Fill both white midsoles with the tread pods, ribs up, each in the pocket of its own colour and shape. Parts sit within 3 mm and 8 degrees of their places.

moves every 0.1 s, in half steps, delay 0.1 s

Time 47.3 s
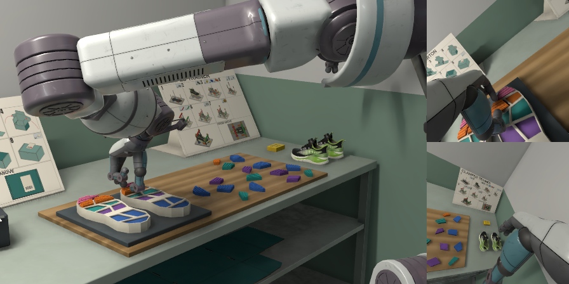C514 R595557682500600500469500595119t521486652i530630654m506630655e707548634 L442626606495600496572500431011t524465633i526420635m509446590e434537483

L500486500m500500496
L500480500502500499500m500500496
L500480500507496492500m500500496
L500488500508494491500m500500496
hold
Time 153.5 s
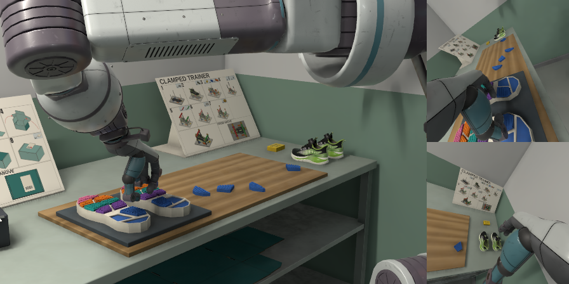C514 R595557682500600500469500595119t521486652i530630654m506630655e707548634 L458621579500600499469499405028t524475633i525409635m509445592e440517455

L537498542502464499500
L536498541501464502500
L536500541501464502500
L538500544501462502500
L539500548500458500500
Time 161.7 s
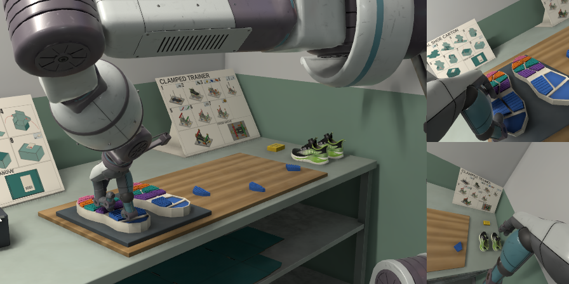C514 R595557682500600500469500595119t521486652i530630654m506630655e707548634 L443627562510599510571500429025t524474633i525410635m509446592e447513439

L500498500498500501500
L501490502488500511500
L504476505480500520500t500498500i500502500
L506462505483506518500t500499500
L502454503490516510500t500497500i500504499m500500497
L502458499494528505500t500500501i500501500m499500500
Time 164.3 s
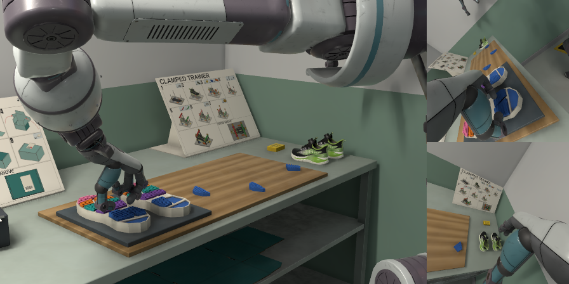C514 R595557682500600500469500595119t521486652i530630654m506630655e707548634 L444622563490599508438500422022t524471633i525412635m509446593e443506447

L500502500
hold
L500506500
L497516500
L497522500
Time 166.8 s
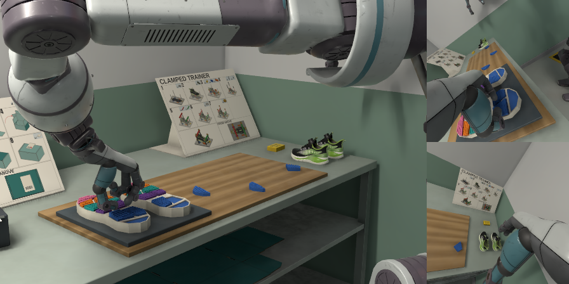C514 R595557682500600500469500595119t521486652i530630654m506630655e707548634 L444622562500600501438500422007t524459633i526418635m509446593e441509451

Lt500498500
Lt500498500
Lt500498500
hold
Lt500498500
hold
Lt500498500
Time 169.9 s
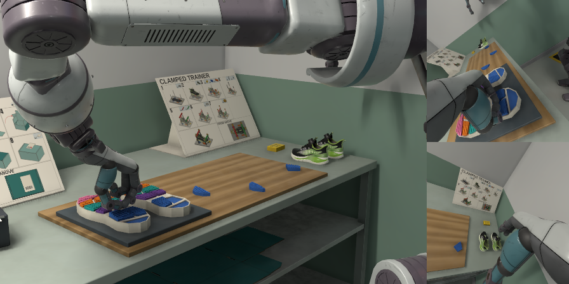C514 R595557682500600500469500595119t521486652i530630654m506630655e707548634 L444624562500600500439500421000t524449633i528430635m509446593e441509452

L497514500t500499499i500501499m500500499
L497510500t500497499i500501499m500500497
L500506500t500498499i500500499
Lt500507502i499494500m500500499
Lt500517501i498485500m500500502
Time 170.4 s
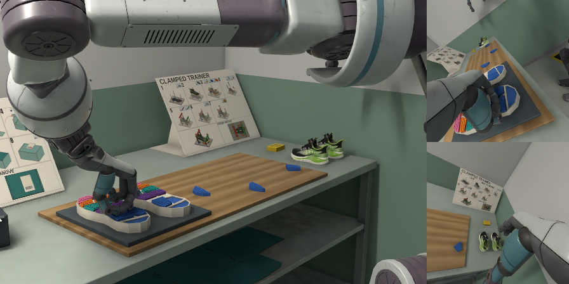C514 R595557682500600500469500595119t521486652i530630654m506630655e707548634 L443626562500600500439500421000t524449633i527432635m509446590e441509453

Lt501519499i498484500
Lt500519500i498485501
Lt500516501i498489501
Lt500507501i499491501
Lt500500501i499493501
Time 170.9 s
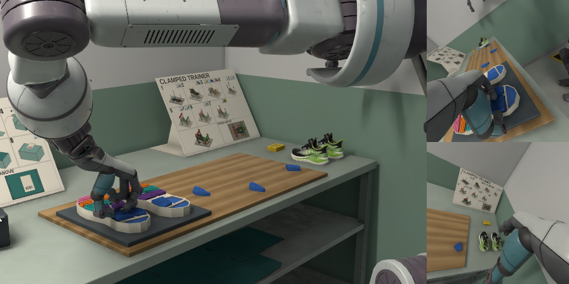C514 R595557682500600500469500595119t521486652i530630654m506630655e707548634 L443626562501600500439500421023t524473633i525413634m509446593e441509453

hold
Lt500497500i500499501
Li500500501
Li500501501
Li500501501
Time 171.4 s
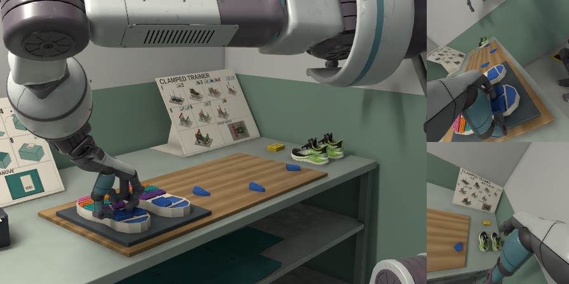C514 R595557682500600500469500595119t521486652i530630654m506630655e707548634 L443626562500600500439500421022t524470634i525410635m509446593e441509453

Li500502501
Li500502501
Li500502501
hold
hold
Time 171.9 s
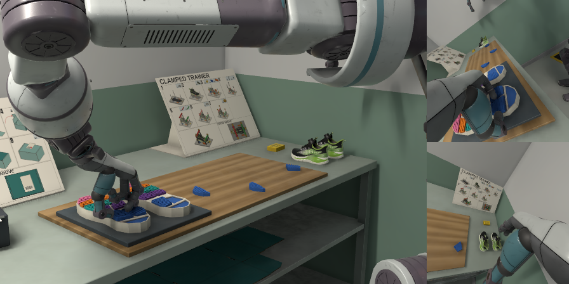C514 R595557682500600500469500595119t521486652i530630654m506630655e707548634 L443626562501600500439500421020t524470634i525413636m509446593e441509453

L499490498i500501500
L499478498500498503500t500502500i500499500
L500462500500492503500t500505500i499496499
L502454499502482503500e517486467
L502458499502468503500e521480459
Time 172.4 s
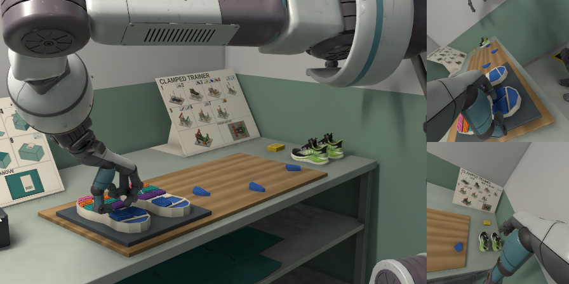C514 R595557682500600500469500595119t521486652i530630654m506630655e707548634 L443621562499600500442500418024t524473633i525411635m509446593e443507448

L502470499502458503500i500499500
L500484500502458503500
L500496500502462503500
L501500502500464503500
L501500502500466503500
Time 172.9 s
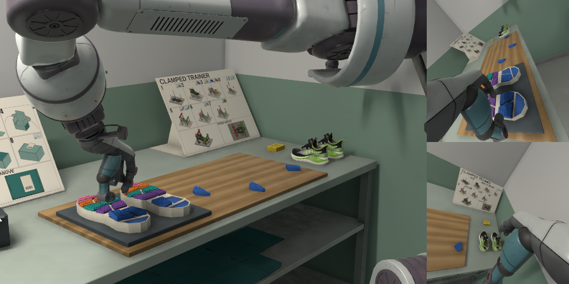C514 R595557682500600500469500595119t521486652i530630654m506630655e707548634 L443616562496600501474500404027t524475633i525409635m509446593e446500443

L503500500501466502500e505486494
L503498500501466502500e508506484
L500498500501464502500
L498498501501464504500
L498502501500464503500e508532481
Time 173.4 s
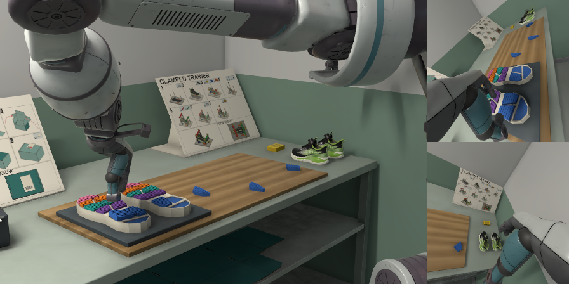C514 R595557682500600500469500595119t521486652i530630654m506630655e707548634 L443615562495600499505499400027t524475634i525409635m509445593e448501440

L501502502500460503500
L501506502498450504500
L500508503499442506500
L500520503499444506500
L500528503499454506500
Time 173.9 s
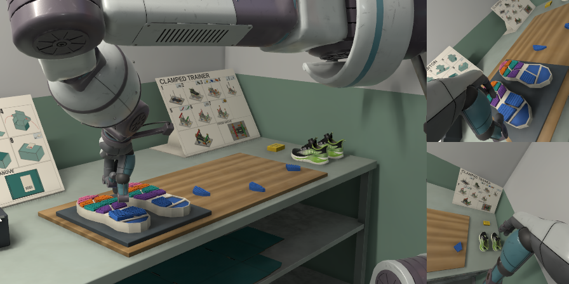C514 R595557682500600500469500595119t521486652i530630654m506630655e707548634 L443617562493600496546500411027t524475634i525409635m509445593e447510440

L500526503498468504500
L500518500497480502500
L502510499498490501500
L502504499
hold
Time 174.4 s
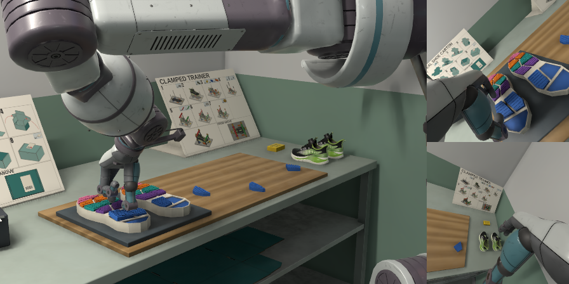C514 R595557682500600500469500595119t521486652i530630654m506630655e707548634 L443622562492599494564500423027t524475634i525409635m509445593e444512445

hold
L500512500498500501500
L502522499
L500526497
L499520498t500498500i500502500
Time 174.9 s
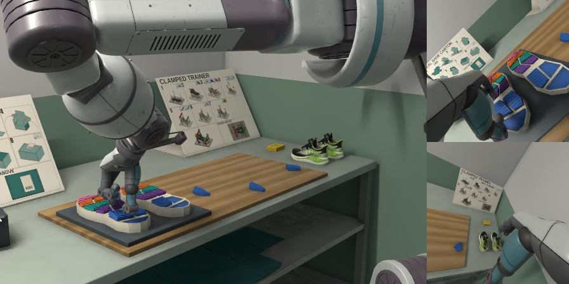C514 R595557682500600500469500595119t521486652i530630654m506630655e707548634 L444625562491599493564500423027t524475634i525409635m509445593e443513448

L499512498t500495500i501505500
L499506498t500495500
Lt500496500i501505500
Lt500502500i500505500
Lt500500499i500502499
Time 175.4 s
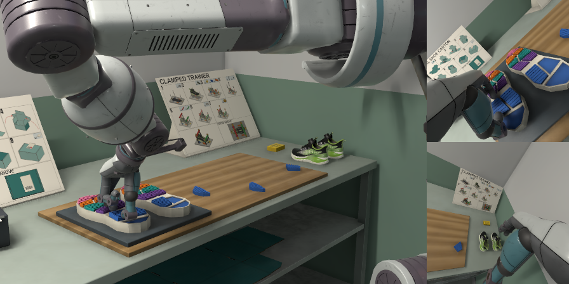C514 R595557682500600500469500595119t521486652i530630654m506630655e707548634 L443627562491599493564500423021t524471634i526414635m509445593e443513448

Lt500498498i500503498m500500497
L500500500t500494498i500503498m500501496
L500490500
L500480500502498499500t500494499i501505499m500500496
L500478497508496491500i501506499m500500496
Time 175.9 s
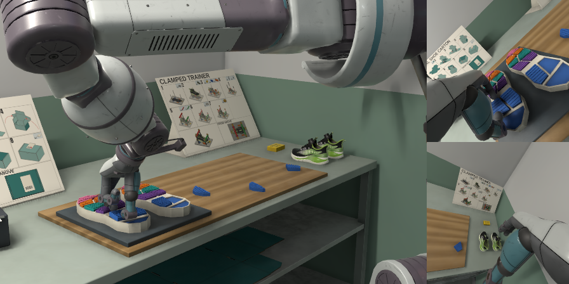C514 R595557682500600500469500595119t521486652i530630654m506630655e707548634 L443626562492599493564500423019t524471633i525415635m509446589e443513447

L499484496514494485500m500500496
L499490496510496487500m500500496
L499496498505498494500
Lm500500496
hold
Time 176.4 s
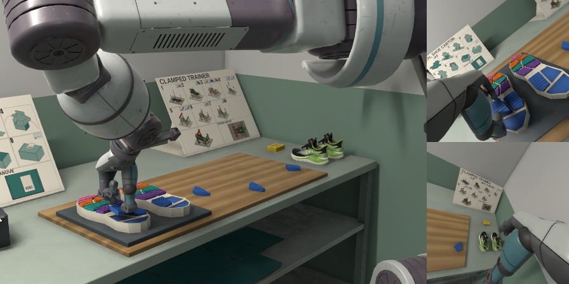C514 R595557682500600500469500595119t521486652i530630654m506630655e707548634 L443623562500600500567500425019t524471634i526416635m509446583e446511442

Lt501494497m500499497
hold
L499504498
L499512498500496500500
L497518500
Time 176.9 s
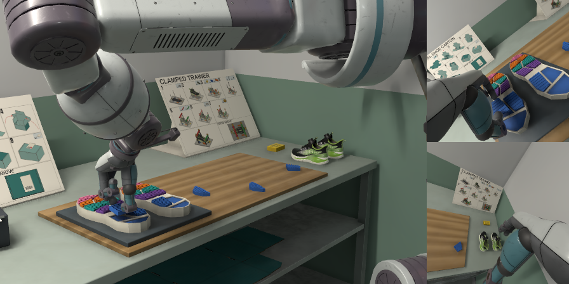C514 R595557682500600500469500595119t521486652i530630654m506630655e707548634 L443623562500600500567500426019t524470634i526415635m509445579e446511443

L498516501500496500500
L500512500
L500508500
L499506498t500497499i500503499
Lt499500500i500501500
